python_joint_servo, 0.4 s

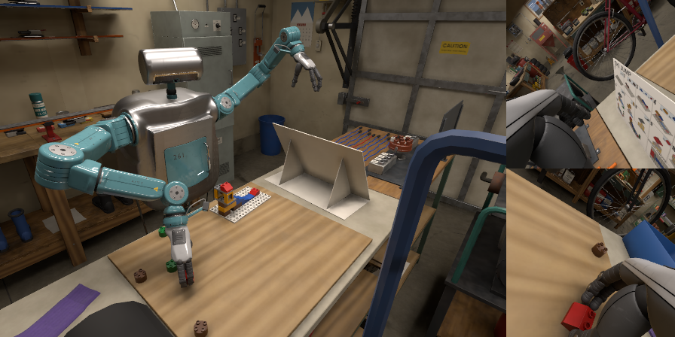R joints 109 50 -121 112 50 -75 108, 524 -296 34, 0 0 -100, 82 -57 0, 37, tips 16 21 124, 24 73 125, 7 73 125. L joints 40 108 12 99 109 -94 12, 347 478 407, 0 0 -100, -100 0 0, 96, tips 15 12 123, 21 -106 124, 4 -106 125. Torso joints 294. Base. Camera 1058 -605 657, -61 65 -45, 73 68 1
right.servo_j([1.902, 0.880, -2.108, 1.961, 0.873, -1.303, 1.889])
right.gripper.move(0.037)
right.move_thumb(0.016, 0.021, 0.124)
right.move_index(0.024, 0.073, 0.125)
right.move_middle(0.007, 0.073, 0.125)
left.servo_j([0.705, 1.884, 0.212, 1.727, 1.901, -1.642, 0.214])
left.gripper.move(0.096)
left.move_thumb(0.015, 0.012, 0.123)
left.move_index(0.021, -0.106, 0.124)
left.move_middle(0.004, -0.106, 0.125)
torso.move(0.294)
base.move(0.000, 0.000, 0.000)

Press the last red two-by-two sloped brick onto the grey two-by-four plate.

right.servo_j([1.891, 0.877, -2.109, 1.957, 0.863, -1.298, 1.896])
right.gripper.move(0.014)
right.move_thumb(0.015, 0.026, 0.124)
right.move_index(0.024, 0.065, 0.125)
right.move_middle(0.007, 0.064, 0.125)
